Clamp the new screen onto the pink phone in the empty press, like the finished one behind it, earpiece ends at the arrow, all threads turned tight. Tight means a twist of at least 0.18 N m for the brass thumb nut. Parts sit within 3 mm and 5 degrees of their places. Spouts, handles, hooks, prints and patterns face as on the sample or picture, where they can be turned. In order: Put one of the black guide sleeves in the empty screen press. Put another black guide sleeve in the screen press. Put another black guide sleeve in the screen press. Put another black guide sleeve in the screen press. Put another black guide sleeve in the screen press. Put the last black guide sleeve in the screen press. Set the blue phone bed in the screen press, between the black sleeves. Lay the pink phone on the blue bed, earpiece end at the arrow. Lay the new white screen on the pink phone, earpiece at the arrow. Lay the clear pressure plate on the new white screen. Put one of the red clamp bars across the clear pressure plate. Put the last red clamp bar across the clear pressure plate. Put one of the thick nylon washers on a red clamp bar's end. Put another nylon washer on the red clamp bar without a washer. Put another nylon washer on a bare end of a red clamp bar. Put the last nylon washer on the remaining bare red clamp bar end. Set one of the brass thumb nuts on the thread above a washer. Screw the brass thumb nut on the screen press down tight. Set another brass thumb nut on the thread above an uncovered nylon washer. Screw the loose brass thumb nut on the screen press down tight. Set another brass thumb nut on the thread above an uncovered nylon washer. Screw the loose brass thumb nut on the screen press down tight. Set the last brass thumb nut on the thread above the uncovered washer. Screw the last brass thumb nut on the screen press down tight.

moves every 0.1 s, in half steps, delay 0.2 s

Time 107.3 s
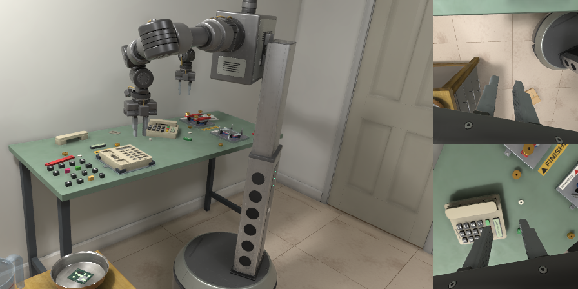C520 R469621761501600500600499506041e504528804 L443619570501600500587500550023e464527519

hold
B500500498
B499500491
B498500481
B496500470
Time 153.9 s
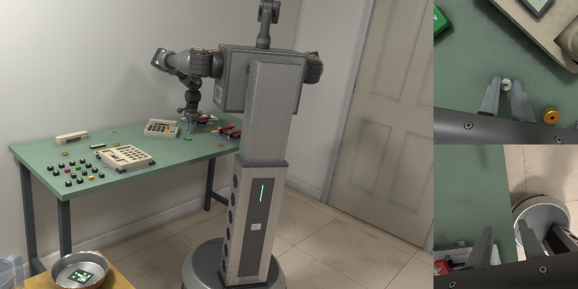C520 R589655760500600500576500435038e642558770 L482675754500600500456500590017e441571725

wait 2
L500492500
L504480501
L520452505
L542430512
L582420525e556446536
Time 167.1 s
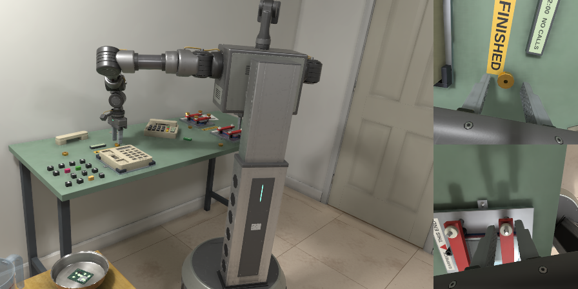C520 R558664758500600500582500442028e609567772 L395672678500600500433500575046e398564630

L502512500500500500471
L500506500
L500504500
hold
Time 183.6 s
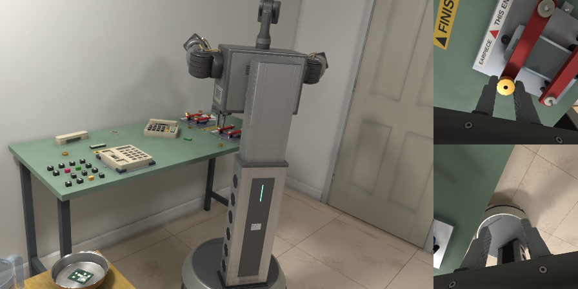C520 R600655752500600500600500490046e651558767 L524662753500600500584500446025e481550740

L500500500500538500500e492510500
L500500500500530500500
L500500500500518500500
hold
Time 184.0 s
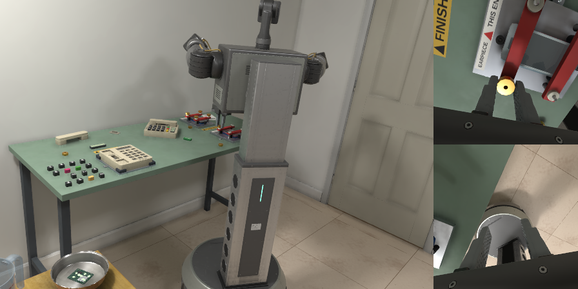C520 R600655752500600500600500490046e651558767 L524662753500600500574500432025e480551740

hold
L500500498500504500511
hold
hold
hold
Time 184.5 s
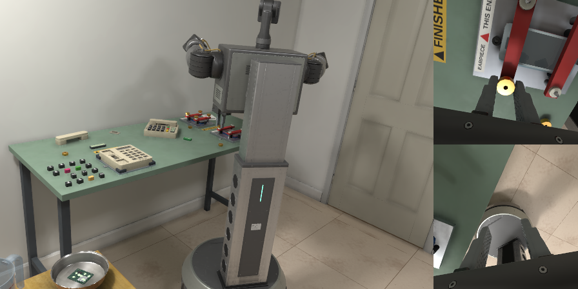C520 R600655752500600500600500490046e651558767 L524662753500600500570500429025e480551740

hold
hold
L498492500
L498482500
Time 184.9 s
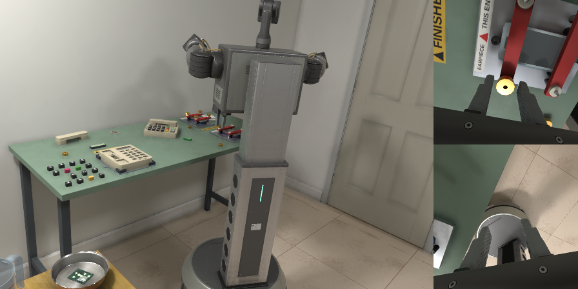C520 R600655752500600500600500490046e651558767 L524662753500600500569500428036e480551740

L495468503500498502500
L485462508500496502500
L462472520500490500500
L432488535500482500510
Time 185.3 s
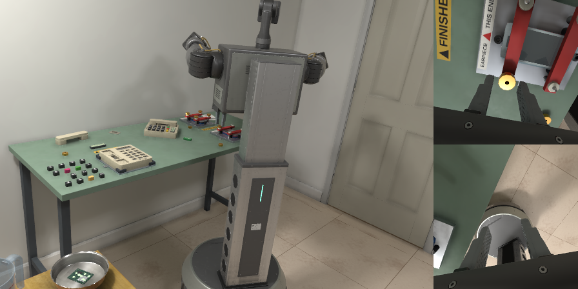C520 R600655752500600500600500490046e651558767 L523656754499600500570501429036e479547739

L405498550500476500500
L391500558500472500500
L383508562500470500500e421524480
L385518559500472500500e432536482
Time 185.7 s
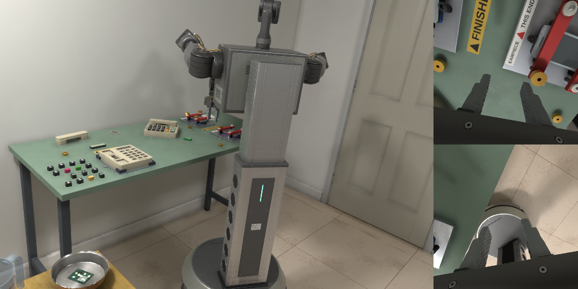C520 R600655752500600500600500490046e651558767 L507655763500600500580500440046e467546737

L392536555500474500500e449548486
L409548549500476500500e465556492
L438544532500484500500e478552495
L465528517502490501500
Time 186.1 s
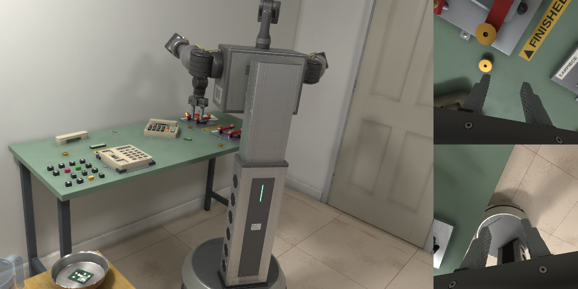C520 R600655752500600500600500490046e651558767 L485661774500600500590500456046e456555734

L487512507
hold
L502500500500500500500
hold
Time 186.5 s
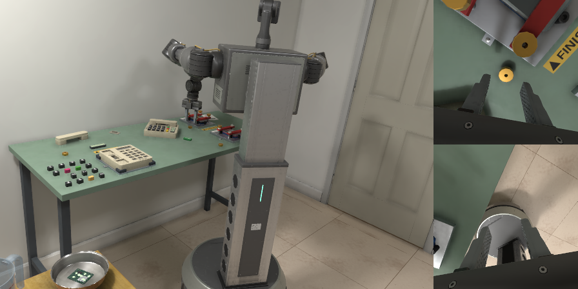C520 R600655752500600500600500490046e651558767 L481665776500600500592501460046e454559733

L500500500
L500504500
L502514500500498500500
L502524500
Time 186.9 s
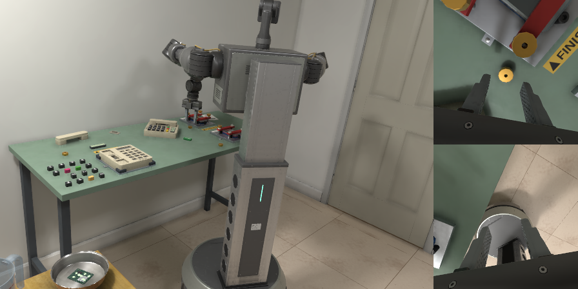C520 R600655752500600500600500490046e651558767 L481665776500600500592500460046e454560733

L502532500500496500500
L500534502
L500532500
L498522500
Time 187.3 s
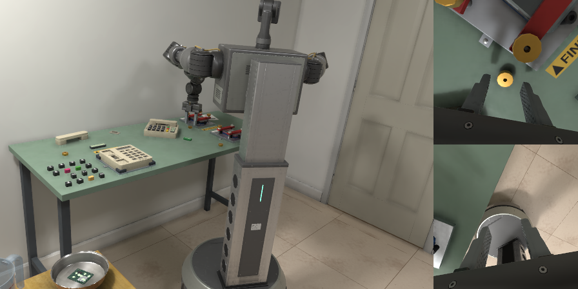C520 R600655752500600500600500490046e651558767 L481671776500600500592500462046e456564734

L500514500
L500510500500500500471
hold
L500502500
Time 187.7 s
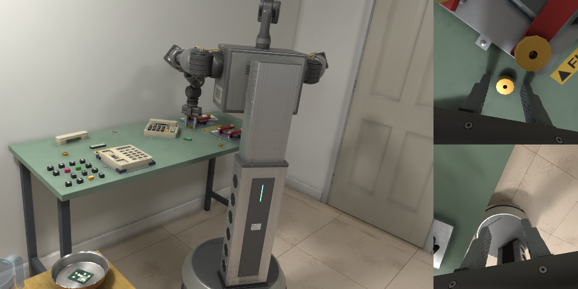C520 R600655752500600500600500490046e651558767 L481674777500600500592500462046e457567734

hold
hold
hold
hold
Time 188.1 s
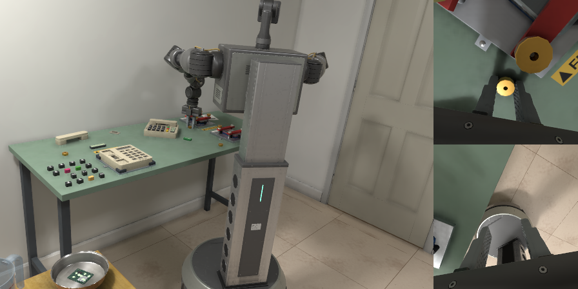C520 R600655752500600500600500490046e651558767 L481675777500600500592500462025e457567734

L500492498500500500490
L501482498500498500500
L514454490500486500500
L532430480500468498500
L558416461500438500500
L583418444500414500500
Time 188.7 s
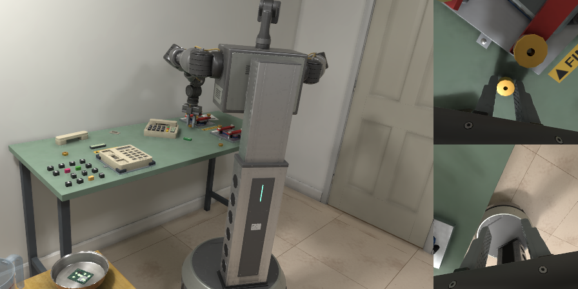C520 R600655752500600500600500490046e651558767 L483669775500600500595500467025e455562733

L601440434498396500500e512490507
Re500500502 L610466428498388500500e532504513
L611488425498386500500e548520519
L610496428500386500500e557532521
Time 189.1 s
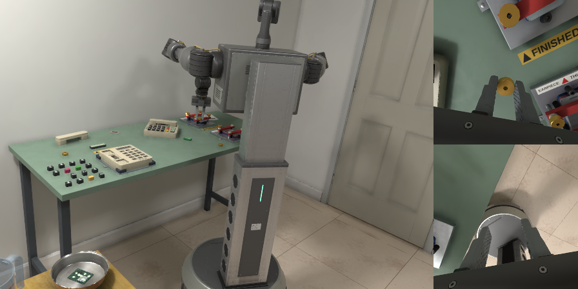C520 R600654752500600500600500490046e651558767 L499655765500600500596500526025e456559734

L608498430500388498500e563534520
L604502431500392498500e578512522
L602504436500396500500e594476522
L592512438500404500500e597472519
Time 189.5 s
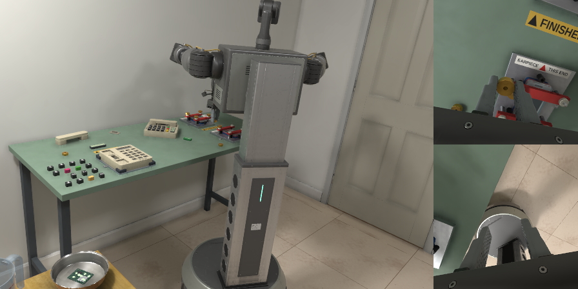C520 R600655752500600500600500490046e651558767 L521654750500600500551500586025e468563738

L566518457500430500500e568494510
L537522474498458499500e536514503
L514516488498480499500
L501506498
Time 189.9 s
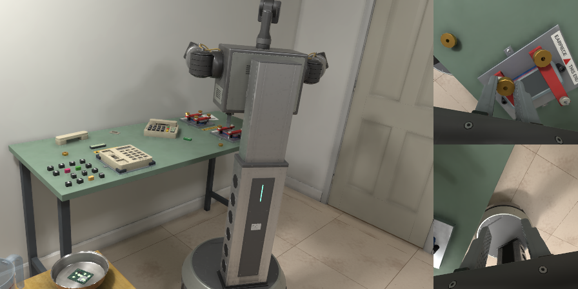C520 R600655752500600500600500490046e651558767 L537657740500600501497499600025e483562740

hold
hold
hold
L500502500
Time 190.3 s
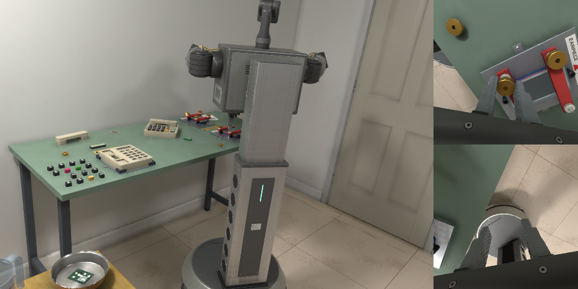C520 R600655752500600500600500490046e651558767 L538658739500600500491500600025e484563740

L498506500
L498508499
L500510498
L502510500
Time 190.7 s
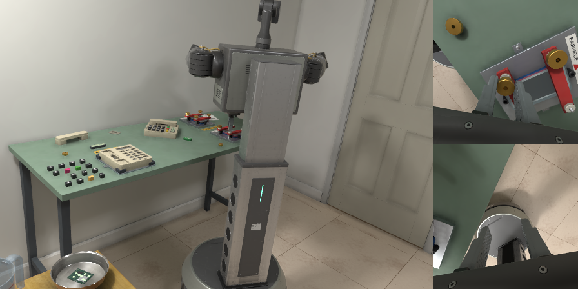C520 R600655752500600500600500490046e651558767 L538659739500600500492500600025e484563740

L502510500
hold
hold
hold
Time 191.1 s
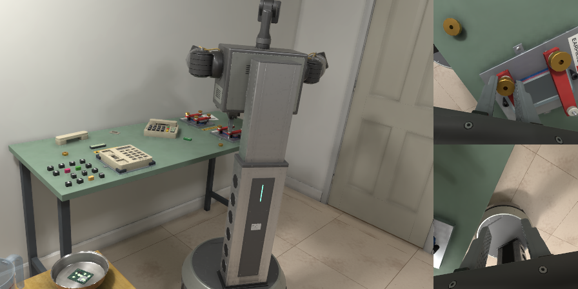C520 R600654752500600500600500490046e651558767 L538661739500600500492500600025e484564740

L500504500500550500500
L500502500500598500500
L500502500500626500500e515474502
L500502500500630500500
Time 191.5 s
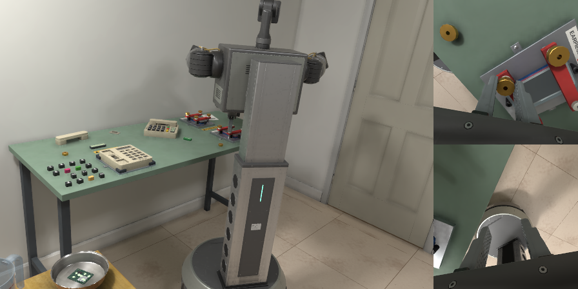C520 R600655752500600500600500490046e651558767 L538661739500600500522500598025e485563741

L500502500500632500500
L500504500500624500510e513474503
L500504498500580500509
L498504499500534500500
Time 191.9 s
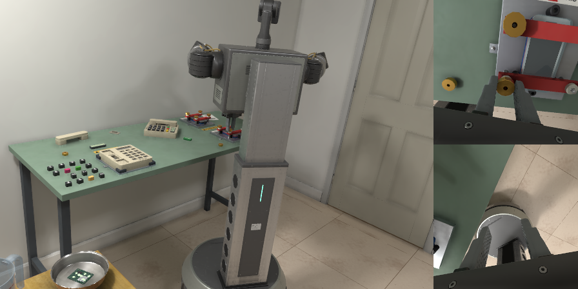C520 R600654752500600500600500490046e651558767 L538661739500600500589500546025e488558741

hold
L498498500
L495498497
L492498494
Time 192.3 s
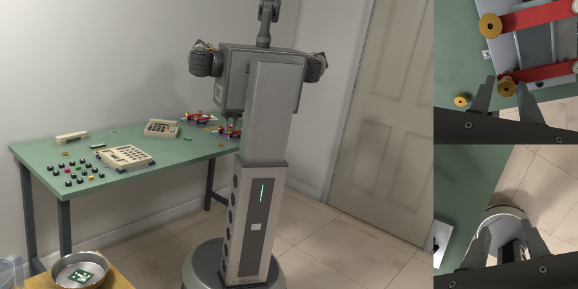C520 R600655752500600500600500490046e651558767 L538661739500600500595500532034e488557741

L494498485
L496500476
L492500469
L484500467
